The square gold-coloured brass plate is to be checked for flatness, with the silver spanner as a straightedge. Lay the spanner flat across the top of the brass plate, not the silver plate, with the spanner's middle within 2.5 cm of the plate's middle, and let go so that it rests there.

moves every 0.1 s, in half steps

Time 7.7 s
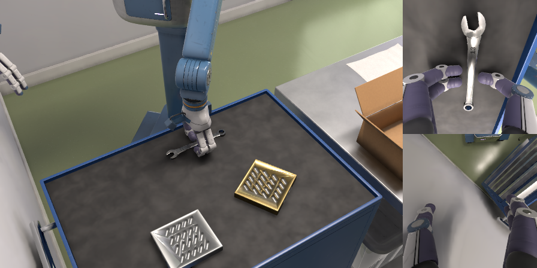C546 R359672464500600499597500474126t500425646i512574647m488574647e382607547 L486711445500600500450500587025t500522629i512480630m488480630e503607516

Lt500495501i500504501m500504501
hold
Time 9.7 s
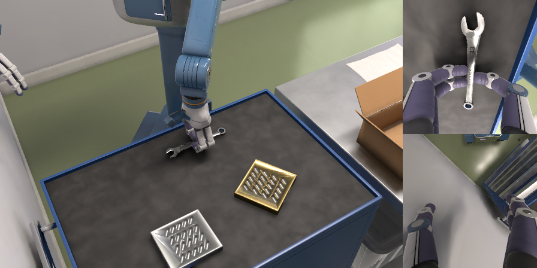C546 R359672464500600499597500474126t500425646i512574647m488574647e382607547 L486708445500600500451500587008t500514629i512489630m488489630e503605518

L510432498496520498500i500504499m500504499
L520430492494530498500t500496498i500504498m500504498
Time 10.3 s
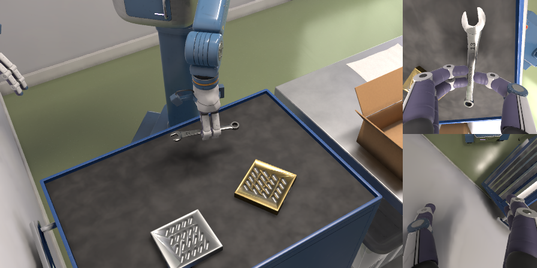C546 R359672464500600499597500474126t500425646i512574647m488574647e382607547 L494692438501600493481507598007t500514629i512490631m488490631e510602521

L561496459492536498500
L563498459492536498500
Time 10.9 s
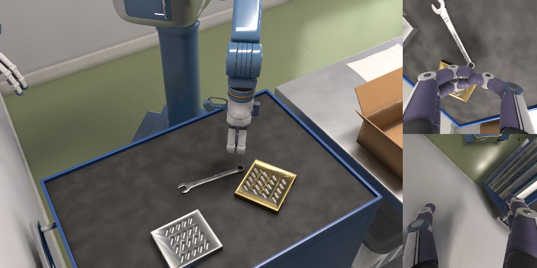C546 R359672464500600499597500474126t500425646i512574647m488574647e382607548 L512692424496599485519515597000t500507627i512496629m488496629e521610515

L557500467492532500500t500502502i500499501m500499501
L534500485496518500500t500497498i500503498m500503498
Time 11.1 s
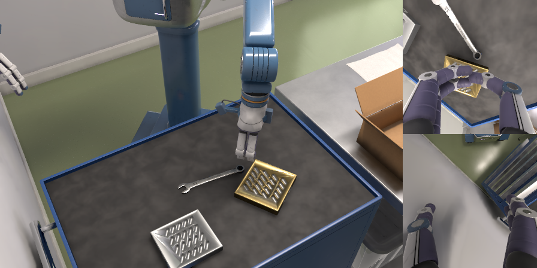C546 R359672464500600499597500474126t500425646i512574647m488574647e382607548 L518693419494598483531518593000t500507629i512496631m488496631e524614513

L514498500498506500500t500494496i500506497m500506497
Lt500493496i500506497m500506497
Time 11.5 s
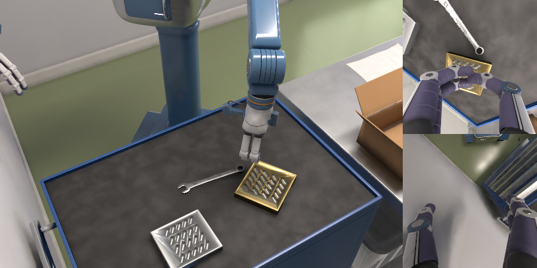C546 R359672464500600499597500474126t500425646i512574647m488574647e382607548 L519693418493598483534519592000t500505628i512498629m488498630e524615512

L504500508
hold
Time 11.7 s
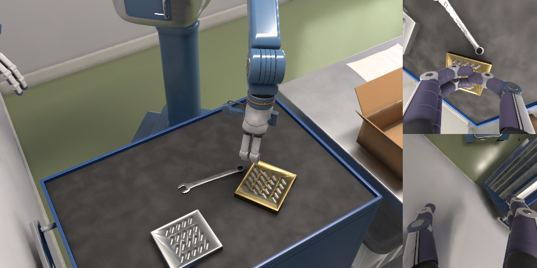C546 R359672464500600499597500474126t500425646i512574647m488574647e382607547 L519693418493598482534519592000t500506629i512497631m488497631e524615512

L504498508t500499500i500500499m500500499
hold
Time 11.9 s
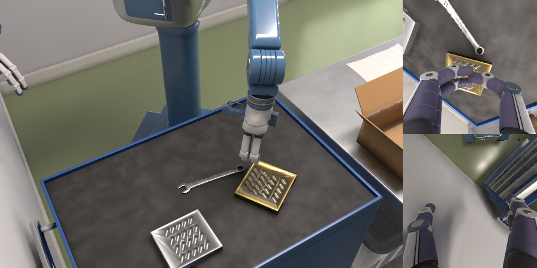C546 R359672464500600499597500474126t500425646i512574647m488574647e382607547 L519693418493598482534519592000t500506629i512497630m488497631e524615512

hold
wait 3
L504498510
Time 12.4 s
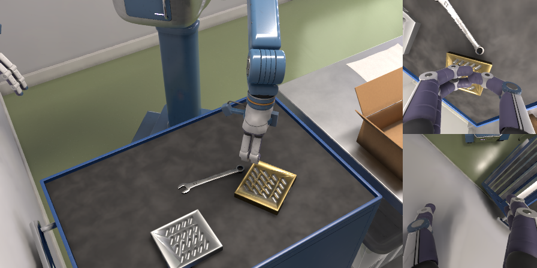C546 R359672464500600499597500474126t500425646i512574647m488574647e382607547 L519693418493598483534519592000t500506629i512496630m488496630e524615512

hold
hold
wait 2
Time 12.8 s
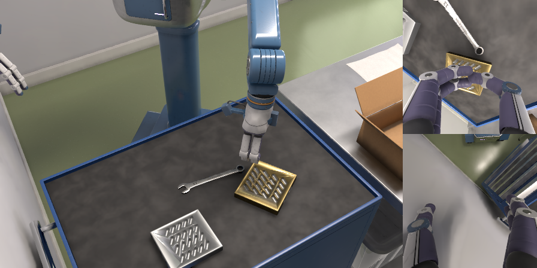C546 R359672464500600499597500474126t500425646i512574647m488574647e382607547 L519693418493598482534519592000t500506629i512496630m488496630e524615512

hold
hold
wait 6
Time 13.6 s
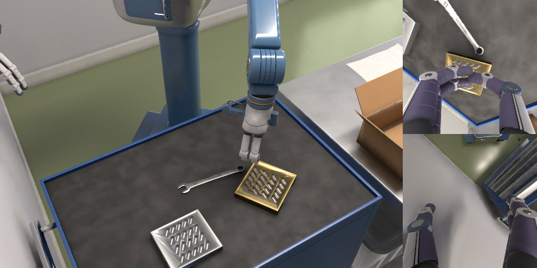C546 R359672464500600499597500474126t500425646i512574647m488574647e382607547 L519693418493598482534519592000t500506629i512496630m488496630e524615512

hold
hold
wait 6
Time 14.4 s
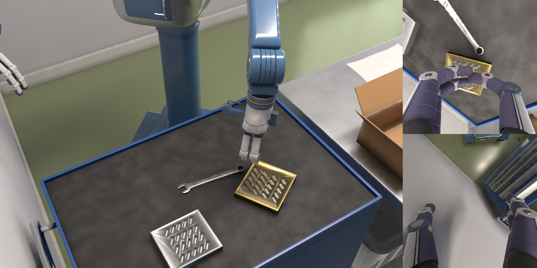C546 R359672464500600499597500474126t500425646i512574647m488574647e382607547 L519693418493598482534519592000t500506629i512496630m488496630e524615512

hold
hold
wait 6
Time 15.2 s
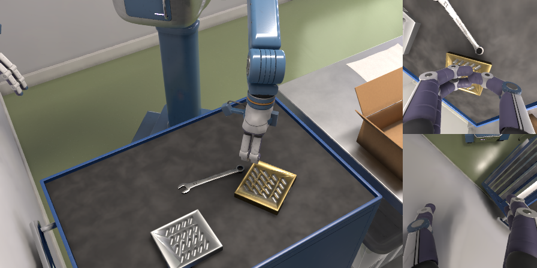C546 R359672464500600499597500474126t500425646i512574647m488574647e382607547 L519693418493598482534519592000t500506629i512496630m488496630e524615512

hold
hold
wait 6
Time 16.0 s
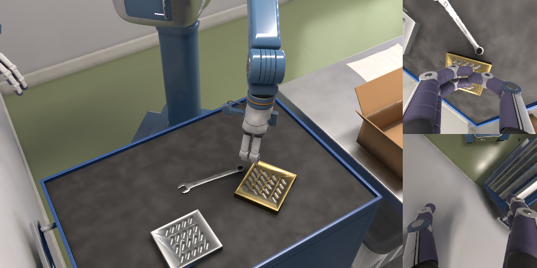C546 R359672464500600499597500474126t500425646i512574647m488574647e382607547 L519693418493598482534519592000t500506629i512496630m488496630e524615512

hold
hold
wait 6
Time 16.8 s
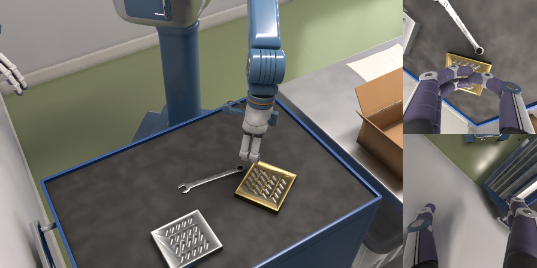C546 R359672464500600499597500474126t500425646i512574647m488574647e382607547 L519693418493598482534519592000t500506629i512496630m488496630e524615512

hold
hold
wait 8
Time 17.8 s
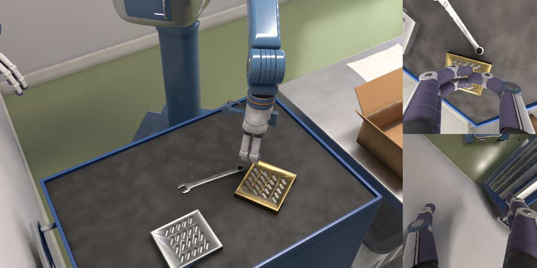C546 R359672464500600499597500474126t500425646i512574647m488574647e382607547 L519693418493598482534519592000t500506629i512496630m488496630e524615512

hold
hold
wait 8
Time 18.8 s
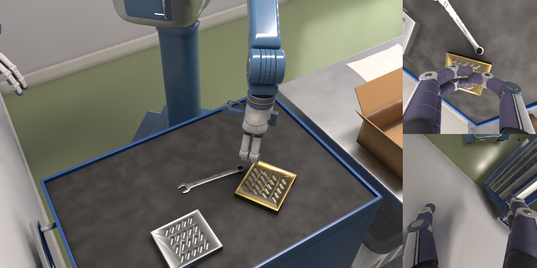C546 R359672464500600499597500474126t500425646i512574647m488574647e382607547 L519693418493598482534519592000t500506629i512496630m488496630e524615512

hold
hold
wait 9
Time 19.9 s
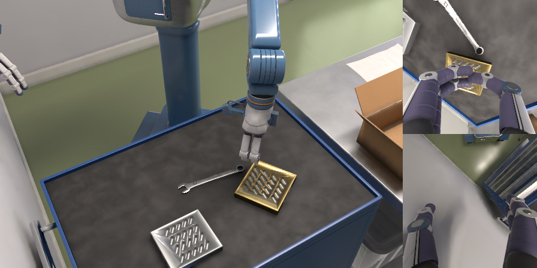C546 R359672464500600499597500474126t500425646i512574647m488574647e382607547 L519693418493598482534519592000t500506629i512496630m488496630e524615512

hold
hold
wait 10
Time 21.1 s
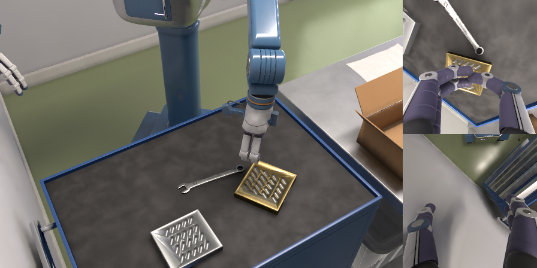C546 R359672464500600499597500474126t500425646i512574647m488574647e382607547 L519693418493598482534519592000t500506629i512496630m488496630e524615512

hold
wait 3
L488496508502486500500t500500499i500500499m500500499
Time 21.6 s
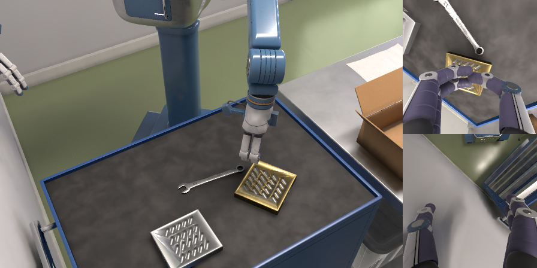C546 R359672464500600499597500474126t500425646i512574647m488574647e382607547 L519693418493598482534519592000t500506629i512496630m488496630e524615512

L474494507504472500500t500507501i500493500m500493500
L464494507506466500500t500515501i500484501m500484501
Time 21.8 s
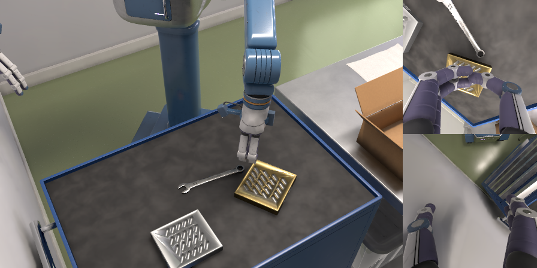C546 R359671464500600499597500474126t500425646i512574647m488574647e382607547 L517692418495598483525518595000t500507629i512495630m488495630e522615512

L462494509508464500500t500517502i500484500m500484500
L462496507506464500500t500514501i500485500m500485500
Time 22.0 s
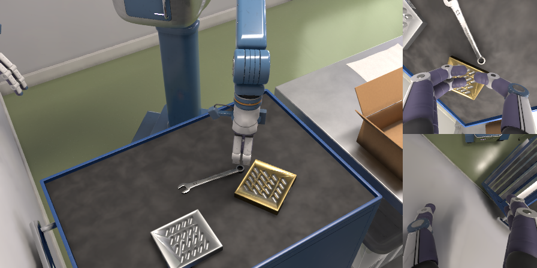C546 R359672464500600499597500474126t500425646i512574647m488574647e382607547 L512692418497599486513515598016t500518630i512485630m488485631e518616511

L464498509506466500500t500508501i500491500m500491500
L464498511508466502500
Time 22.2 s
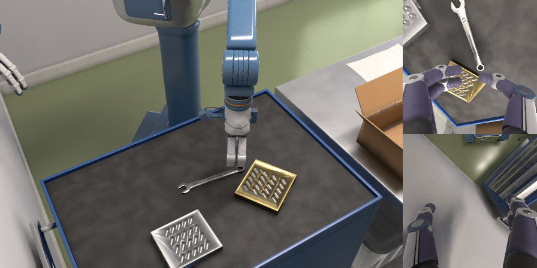C546 R359672464500600499597500474126t500425646i512574647m488574647e382607548 L508692418498599487501513599030t500525630i512478630m488478630e515616510

L464500515508466502500
L462502517508466502500t500500499
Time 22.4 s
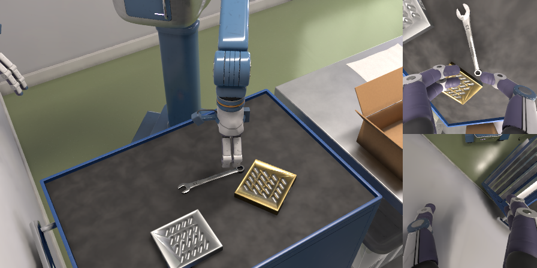C546 R359672464500600499597500474126t500425646i512574647m488574647e382607548 L504691418499599490489510599033t500526631i512476630m488476630e511618509

L462506519510466502500
L466508519510466502500
